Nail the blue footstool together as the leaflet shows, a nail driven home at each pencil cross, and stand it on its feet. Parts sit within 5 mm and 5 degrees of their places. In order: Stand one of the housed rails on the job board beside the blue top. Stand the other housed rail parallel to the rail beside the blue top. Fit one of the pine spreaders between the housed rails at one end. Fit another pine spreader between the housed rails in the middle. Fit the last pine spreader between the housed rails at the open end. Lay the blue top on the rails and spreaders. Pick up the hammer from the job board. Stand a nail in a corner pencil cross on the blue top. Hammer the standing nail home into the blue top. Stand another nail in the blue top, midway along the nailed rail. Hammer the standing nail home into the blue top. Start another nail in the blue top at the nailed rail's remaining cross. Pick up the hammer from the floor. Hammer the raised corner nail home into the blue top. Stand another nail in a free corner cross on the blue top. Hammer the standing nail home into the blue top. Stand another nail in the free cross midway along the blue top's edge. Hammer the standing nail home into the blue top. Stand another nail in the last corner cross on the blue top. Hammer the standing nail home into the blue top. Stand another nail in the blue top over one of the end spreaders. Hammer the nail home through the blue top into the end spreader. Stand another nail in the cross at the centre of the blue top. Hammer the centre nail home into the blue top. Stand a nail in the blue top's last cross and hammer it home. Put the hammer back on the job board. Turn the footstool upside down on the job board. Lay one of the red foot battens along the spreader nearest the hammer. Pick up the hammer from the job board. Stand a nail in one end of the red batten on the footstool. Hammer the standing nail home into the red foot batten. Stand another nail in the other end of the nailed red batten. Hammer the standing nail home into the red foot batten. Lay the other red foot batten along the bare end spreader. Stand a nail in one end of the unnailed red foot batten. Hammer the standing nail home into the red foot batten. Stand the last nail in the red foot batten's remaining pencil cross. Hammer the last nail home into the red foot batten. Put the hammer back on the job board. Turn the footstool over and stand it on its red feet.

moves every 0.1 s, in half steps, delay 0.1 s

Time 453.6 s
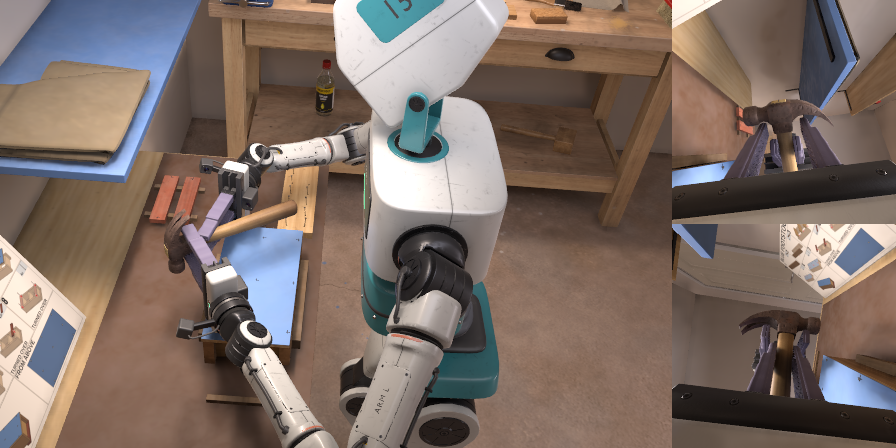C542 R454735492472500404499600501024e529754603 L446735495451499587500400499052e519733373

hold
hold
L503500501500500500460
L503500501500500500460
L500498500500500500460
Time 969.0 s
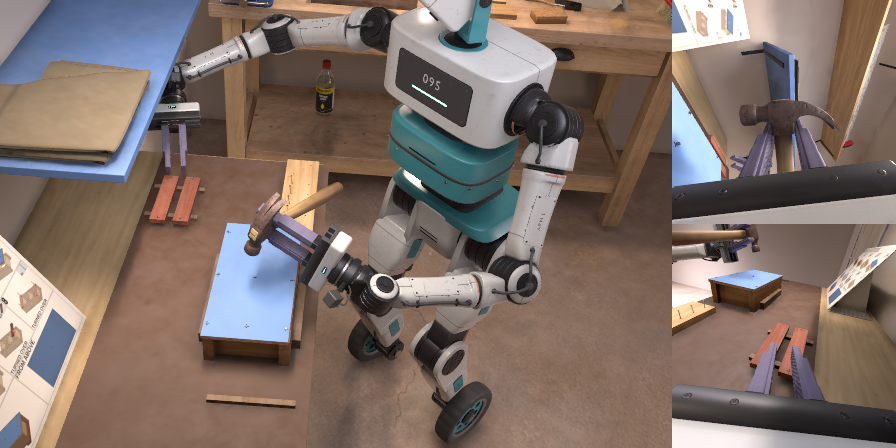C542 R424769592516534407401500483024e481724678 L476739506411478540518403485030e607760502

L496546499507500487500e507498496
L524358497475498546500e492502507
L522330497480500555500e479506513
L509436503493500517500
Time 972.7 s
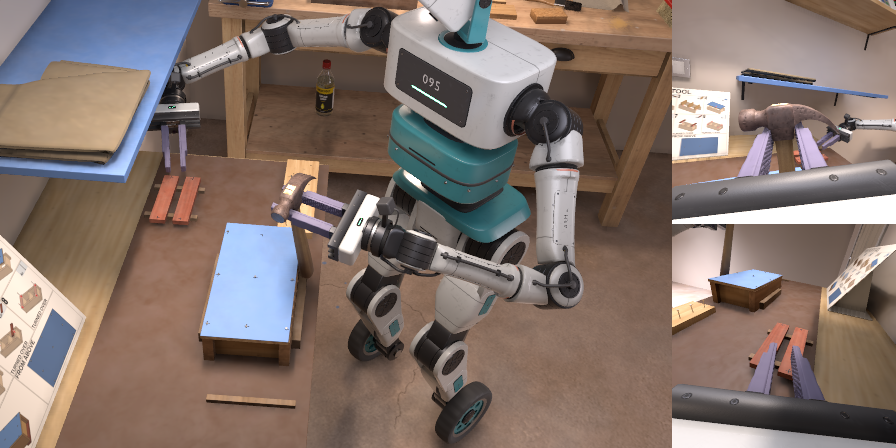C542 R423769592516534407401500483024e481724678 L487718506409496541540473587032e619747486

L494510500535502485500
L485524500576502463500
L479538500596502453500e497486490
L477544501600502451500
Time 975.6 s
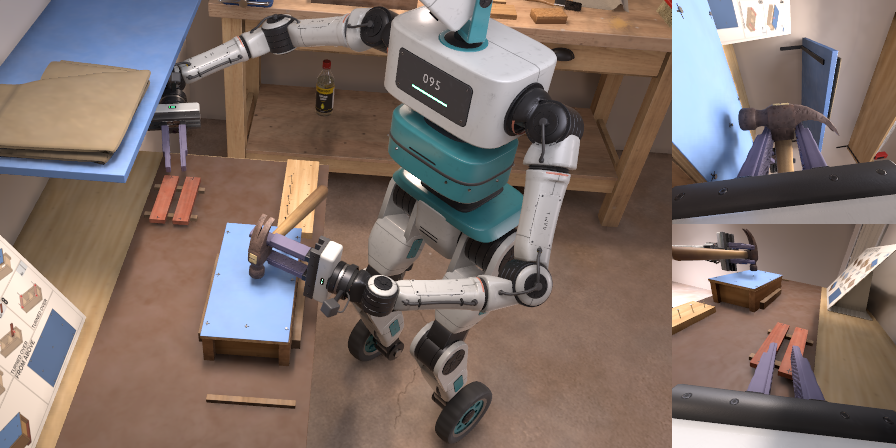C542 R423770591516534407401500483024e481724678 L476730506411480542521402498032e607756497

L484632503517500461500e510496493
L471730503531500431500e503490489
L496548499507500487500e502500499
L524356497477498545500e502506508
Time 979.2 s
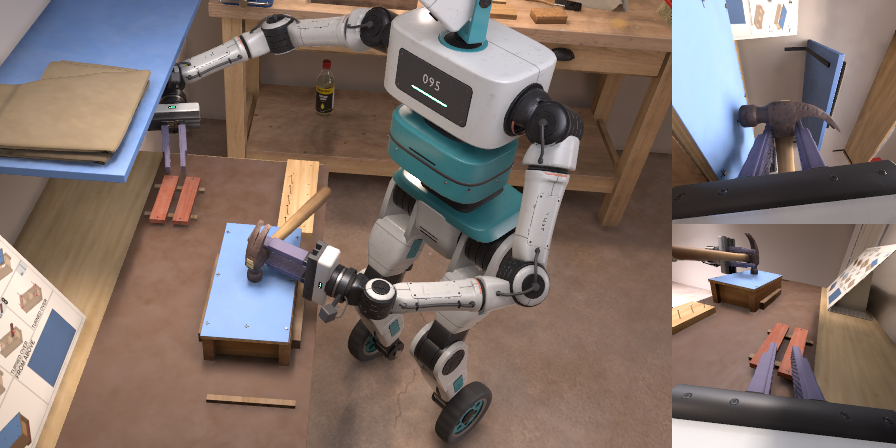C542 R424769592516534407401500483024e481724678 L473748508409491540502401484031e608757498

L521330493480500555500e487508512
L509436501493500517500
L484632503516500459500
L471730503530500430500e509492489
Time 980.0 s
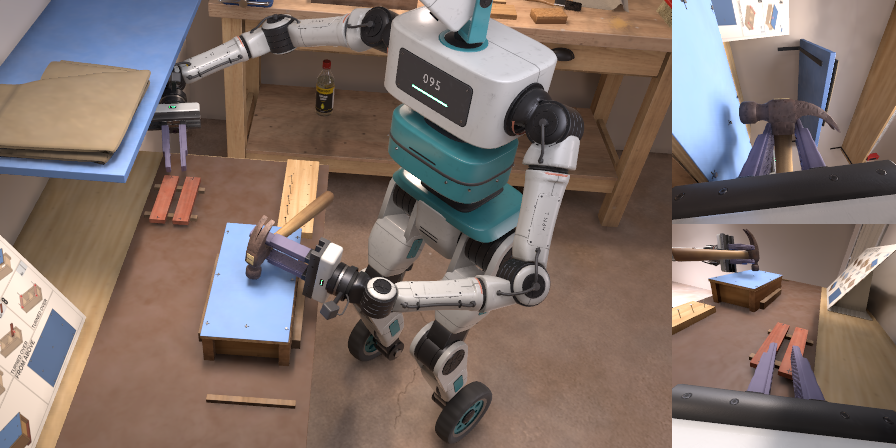C542 R423770591516534407401500483024e481724678 L476731507412476541523403493030e607758499

L484632503517500461500
L470730503530500430500
L496548499506500486500e505500496
L524356497475498546500e499504503
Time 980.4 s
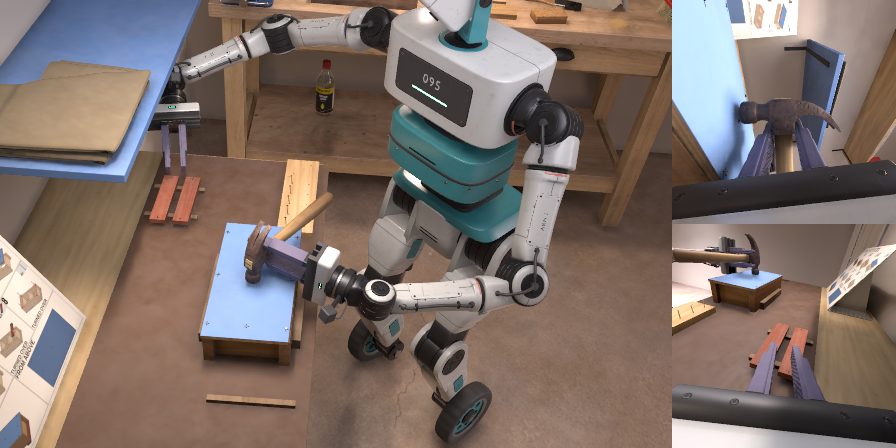C542 R424769592516534407401500483024e481724678 L473749508409492540501401484031e608757498

L525324498480500557500e489508512
L511436503493500519500
L484632503519500460500
L469730501530500430500
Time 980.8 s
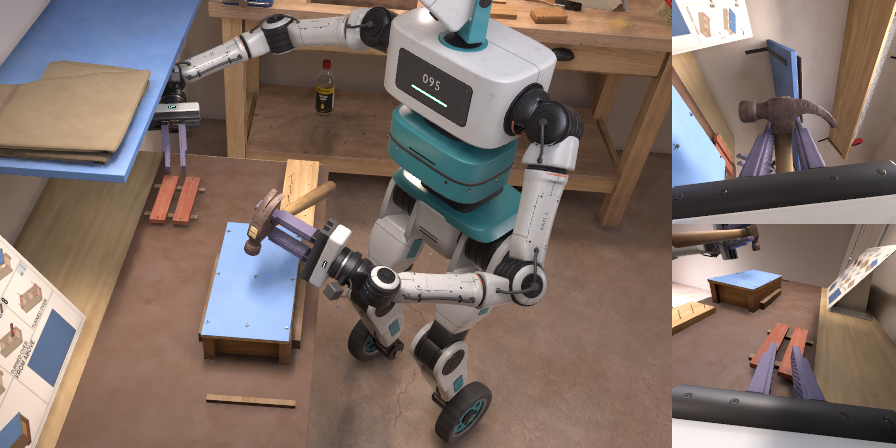C542 R424769592516534407401500483024e481724678 L476732507412478542521403493030e608758498

L496548499505500488500e503498497
L523354495476498543500e503496495
L523364495473502521500e517466455
L516482499480500469500e534418409
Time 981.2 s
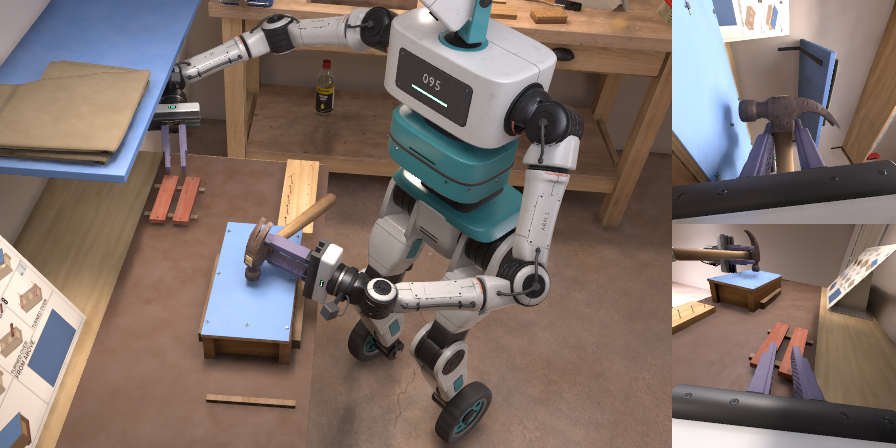C542 R423770591516534407401500483024e481724678 L476732507411480541520402494029e609755494

L509540495490498463500
L504514492
hold
hold
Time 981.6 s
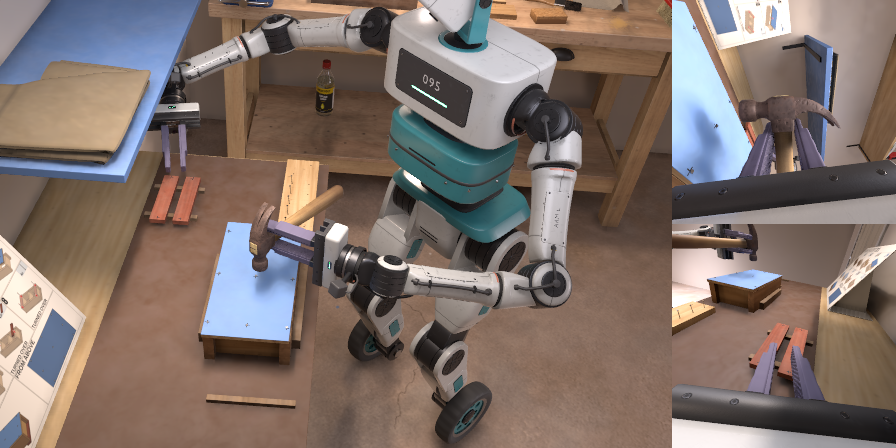C542 R423769592516534407401500483024e481724678 L478737507409500542500400500030e613746486

L539468498456500520500
L577444497414500540500
L579444498397500547500
L559458500396500550500e548502506
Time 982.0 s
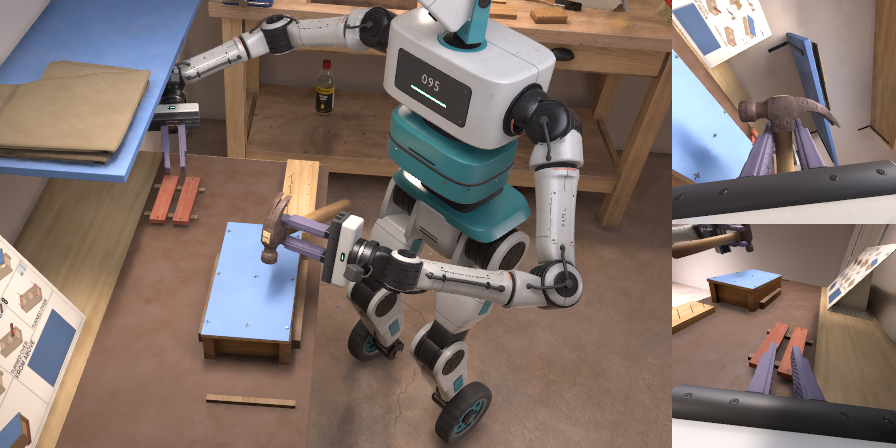C542 R424769592516534407401500483024e481724678 L488730506409500541518410540030e624746485

L544466499398502549500
L537472499405502545500
L525482498440500528500
L508492499478498509511
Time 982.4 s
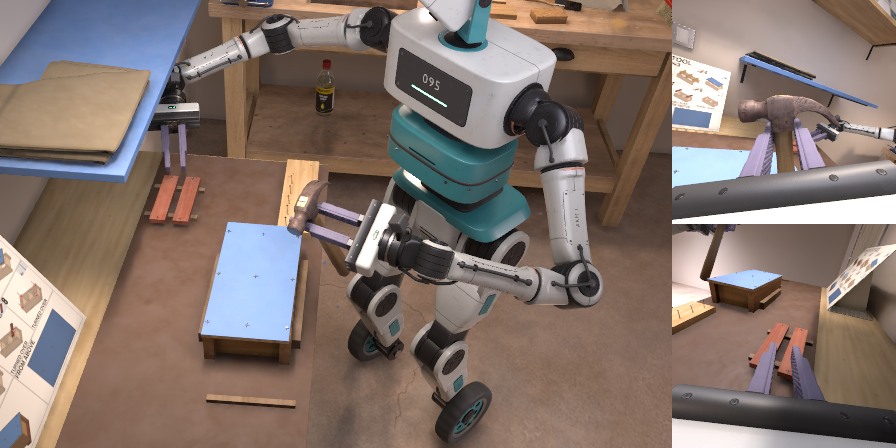C542 R423769592516534407401500483024e481724678 L497723506409500542540469586029e629747487

hold
hold
L501498502
hold
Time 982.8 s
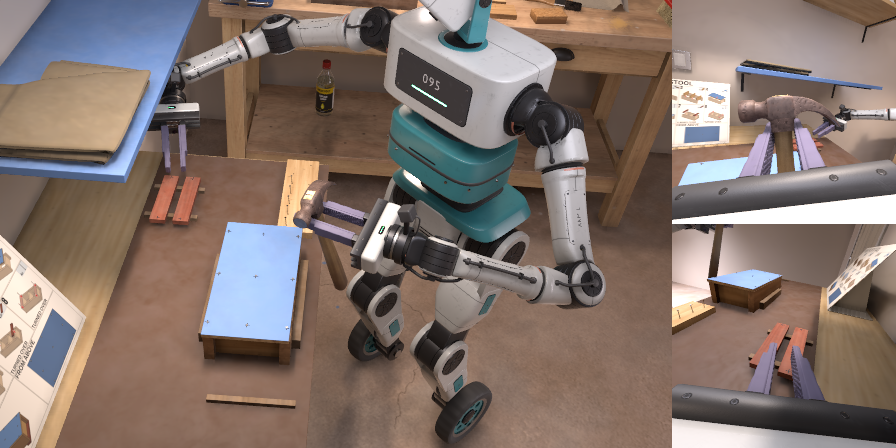C542 R423769592516534407401500483024e481724678 L498723506409500541540473588032e630747487

hold
L500498500500500500460
L500498500
hold
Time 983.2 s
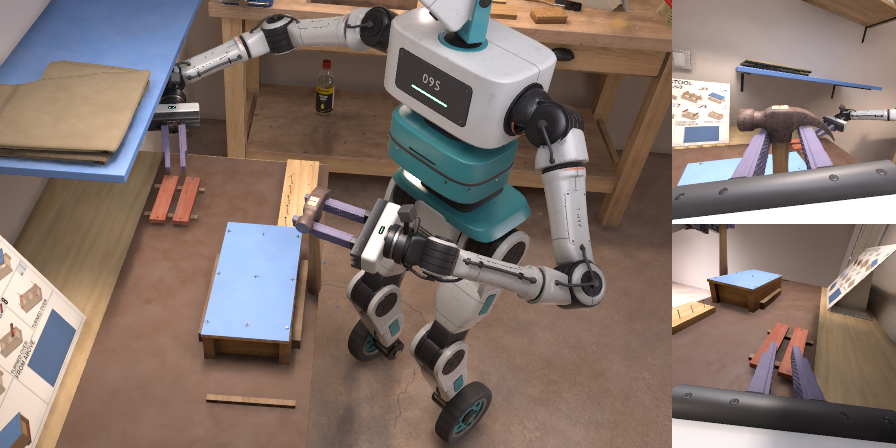C542 R423769592516534407401500483024e481724678 L498723506409500541540473588041e630747487

hold
hold
hold
L498500501508502498500
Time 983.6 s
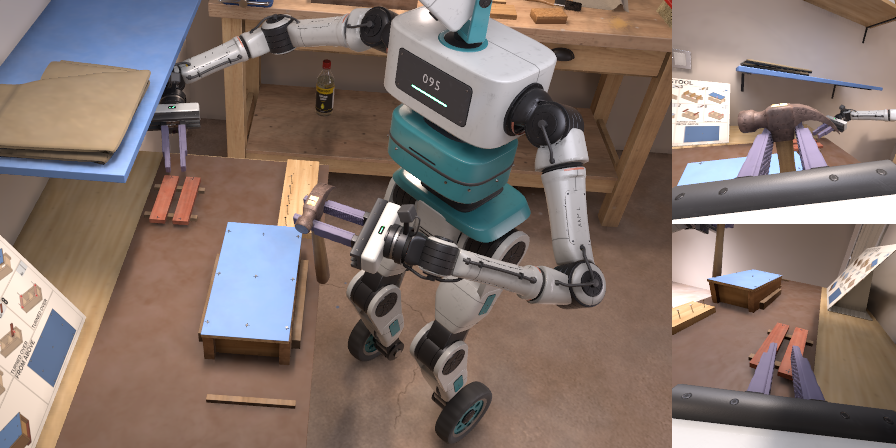C542 R423769592516534407401500483024e481724678 L498723506409500541540473588032e630747487

L484508501545500482500
L467520502581500464500e479490488
L458526501599500454500
L452532501600500451500
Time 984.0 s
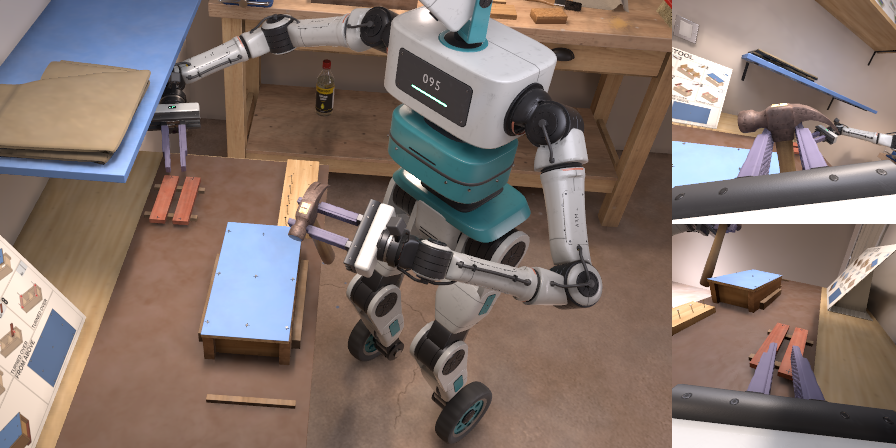C542 R423769592516534407401500483024e481724678 L493727506409499542531433567032e625746486

L434544502601500453500
L422552504595500455500
L447536504558500471500
L482510502520498490500
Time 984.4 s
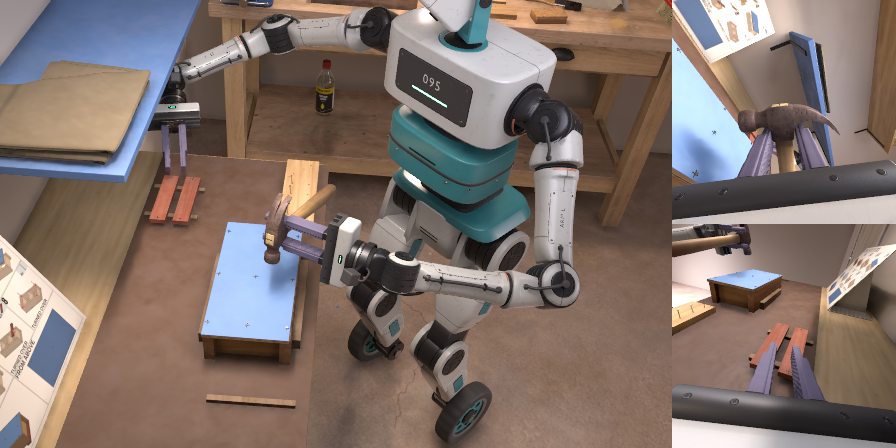C542 R423770592516534407401500483024e481724678 L478737507409500542501400504032e613747487

L502498499502498499500
hold
hold
L494454506501502531500
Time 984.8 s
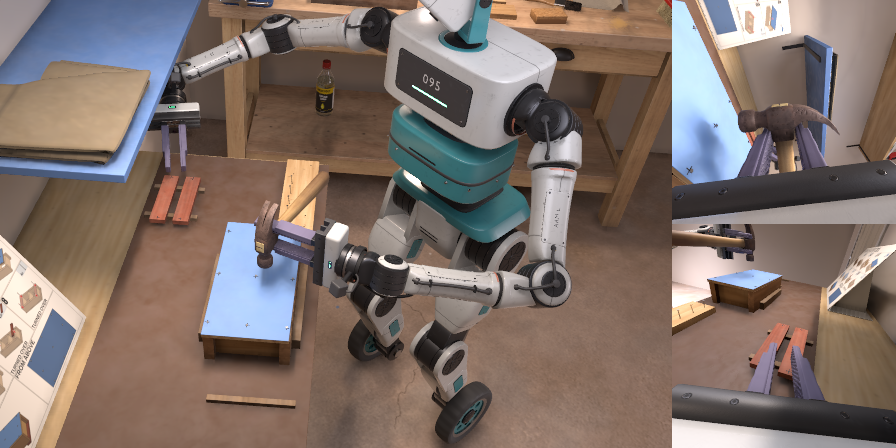C542 R423769592516534407401500483024e481724678 L478737507409500541500400500032e613747487

L492420509501504556500
L497442503501500542500
L496502499504498507500e493512517
L480644502520500456500
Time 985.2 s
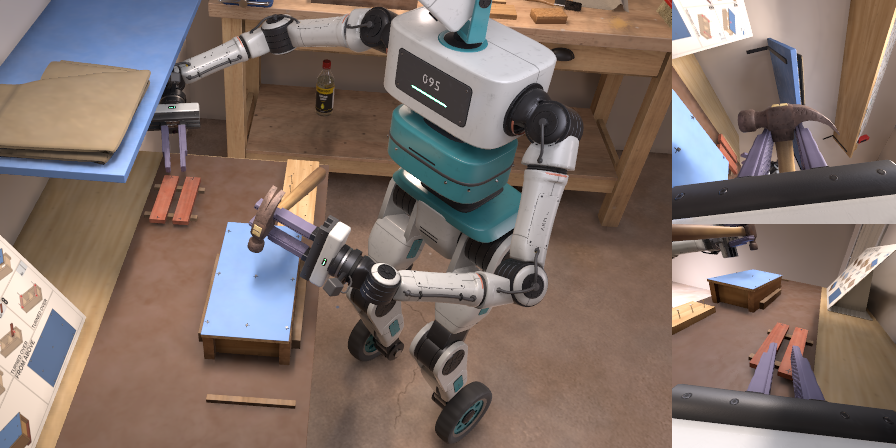C542 R423770592516534407401500483024e481724678 L476727507413476542526403500032e607757498

L471734503530500430500e506488486
L496550499507500487500e505500496
L523356499476498543500e503502501
L523328495479500553500
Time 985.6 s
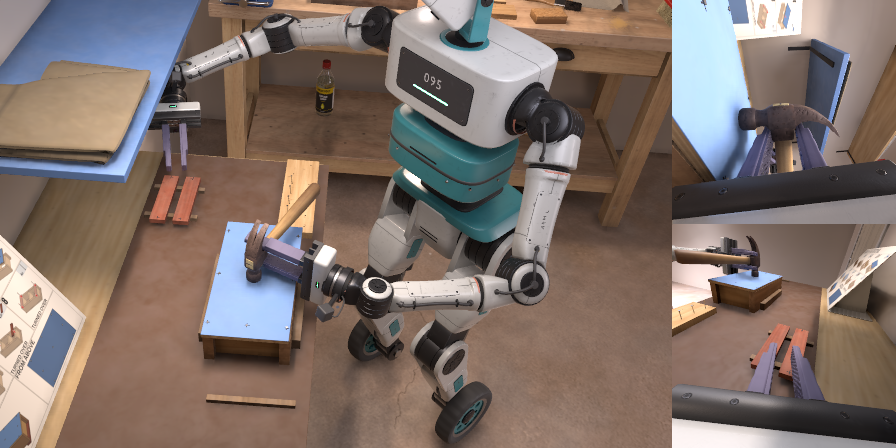C542 R424770592516534407401500483024e481724678 L474744508410489541509401493032e608757498

L511438503494500514500
L484636503519500460500
L470732503531500431500e503494491
L494548500507500487500
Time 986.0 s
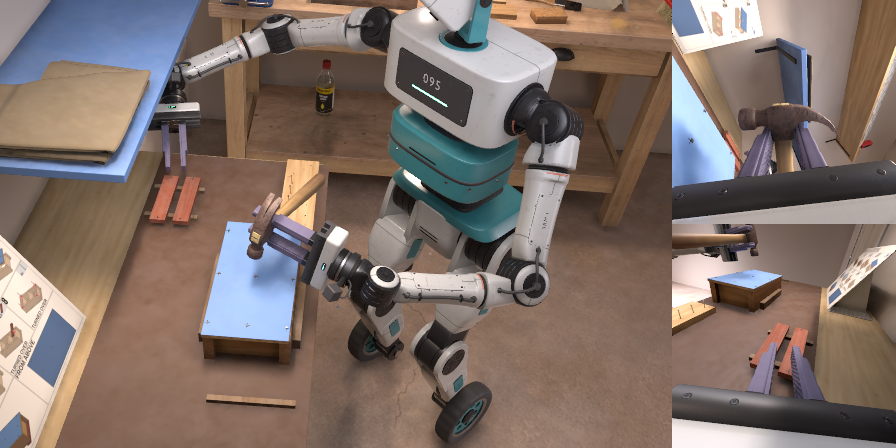C542 R423769592516534407401500483024e481724678 L474747508409492541505401490033e607756497

L524354497475498546500
L523328495480500555500
L511438501492500515500e498494494
L484634503516500459500e513492489
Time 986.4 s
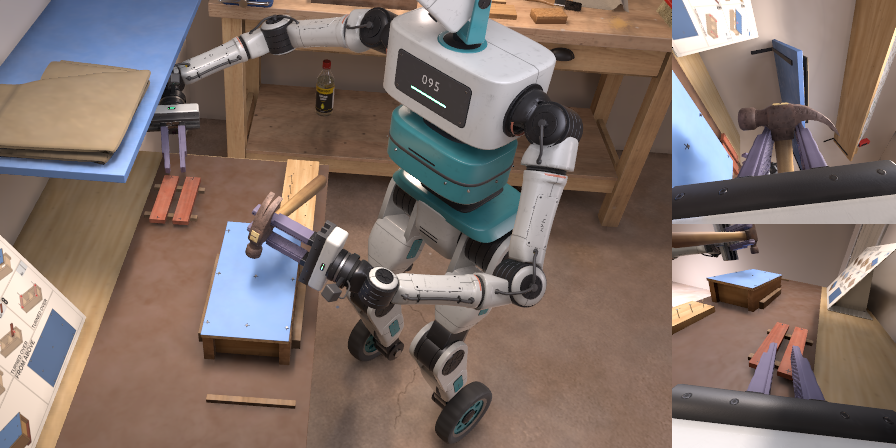C542 R423769592516534407401500483024e481724678 L476727508413477543525403499032e607757497

L469730501530500430500e505488488
L496548499507500487500e503500501
L524352497477498545500e501506504
L523326495479498553500e494506506
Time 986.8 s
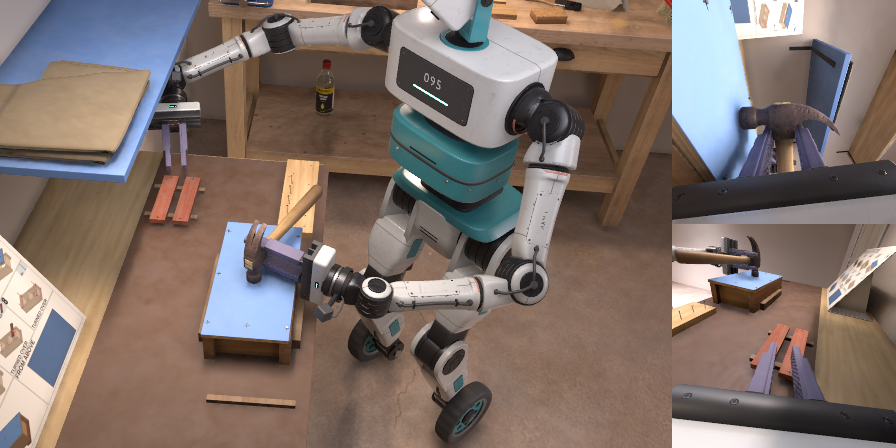C542 R424770592516534407401500483024e481724678 L474744508410489542509401492031e608757498

L511438501492500515500
L484634503516500459500
L469730501530500430500e503490489
L494548502507500487500e503500497
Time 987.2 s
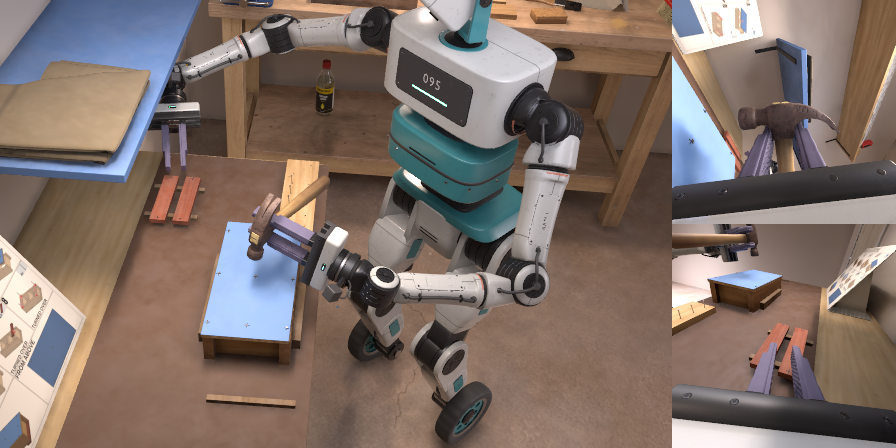C542 R423769592516534407401500483024e481724678 L474748508409492541505401490031e607756497

L525354498475498546500e501504502
L523326495480500555500
L511436501493502517500
L484634503516500459500
